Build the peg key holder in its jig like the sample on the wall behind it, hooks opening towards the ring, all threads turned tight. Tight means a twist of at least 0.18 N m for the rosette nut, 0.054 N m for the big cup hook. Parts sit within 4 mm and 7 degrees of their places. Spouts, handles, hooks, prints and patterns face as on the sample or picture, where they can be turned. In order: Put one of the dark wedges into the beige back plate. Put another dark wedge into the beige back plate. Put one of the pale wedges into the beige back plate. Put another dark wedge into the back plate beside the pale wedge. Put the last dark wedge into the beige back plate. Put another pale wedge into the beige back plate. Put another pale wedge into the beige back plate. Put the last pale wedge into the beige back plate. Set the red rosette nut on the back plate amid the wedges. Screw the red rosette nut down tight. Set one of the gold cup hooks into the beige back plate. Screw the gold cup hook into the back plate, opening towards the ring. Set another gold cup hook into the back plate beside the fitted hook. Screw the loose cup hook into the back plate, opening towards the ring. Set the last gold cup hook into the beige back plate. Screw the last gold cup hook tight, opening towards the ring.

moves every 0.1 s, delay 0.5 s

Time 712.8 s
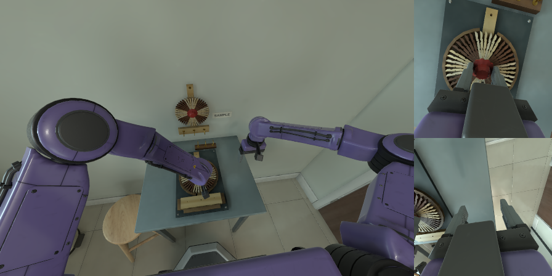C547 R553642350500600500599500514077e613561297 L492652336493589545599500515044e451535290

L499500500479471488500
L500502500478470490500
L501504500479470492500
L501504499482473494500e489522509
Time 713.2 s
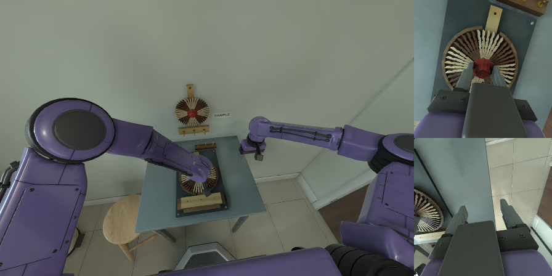C547 R553642350500600500599500514077e613561297 L492652336494591540597496524044e449535291

L501503499486477496500
L500503499492485497500
L500504500496492499460
L499504500499497500460
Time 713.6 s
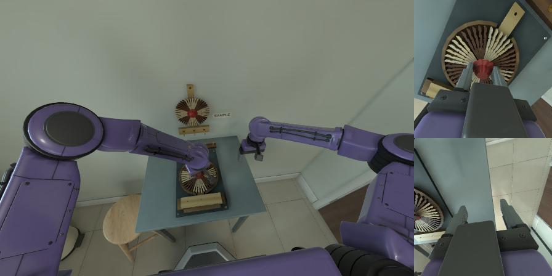C547 R553642350500600500599500514077e613561297 L491652336497598519584492554044e440541294

L499504500500499500467
L500504500500500500500
hold
hold
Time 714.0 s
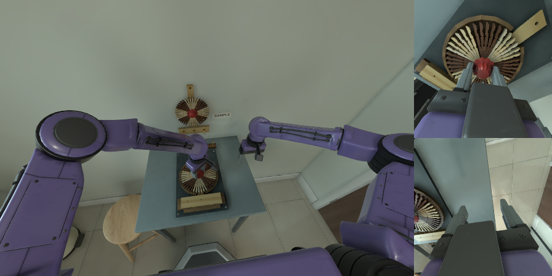C547 R553642350500600500599500514077e613562297 L492652336500600501566499575044e437547297

L500501500
L500498500500499500500
L499497501500493500500
L499497501500487500500
L499497501500482501500
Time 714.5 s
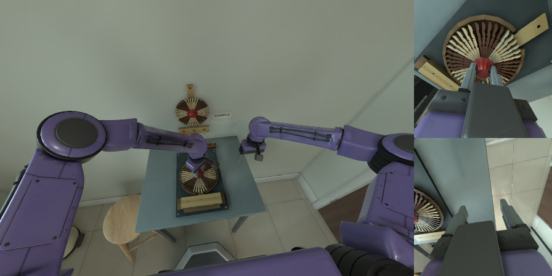C547 R553642350500600500599500514077e613562297 L492652336500600500564500577032e437547297

L500498501500480501500e506496498
L500498501500485501500
L500499501500491500500
hold
L500500500
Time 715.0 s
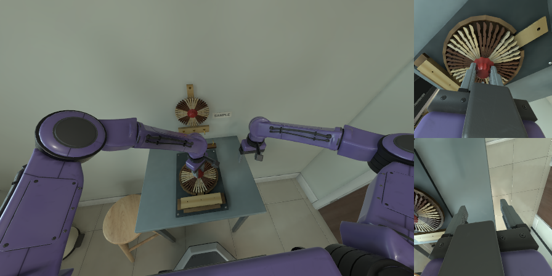C547 R553642350500600500599500514077e613561297 L492652336500600500559500581032e438546296

hold
hold
hold
hold
